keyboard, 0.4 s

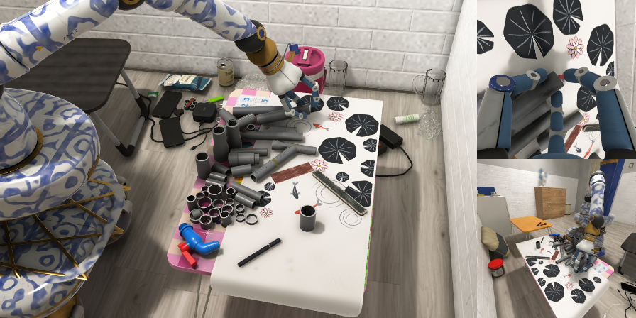R 118 879 1068, 52 85 1, 45 -27 -85, 29, tips 0 -23 147, 17 10 146, -21 12 146. Camera 1236, -4 70 71, 100 6 0

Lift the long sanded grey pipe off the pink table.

> r51 l1 x1
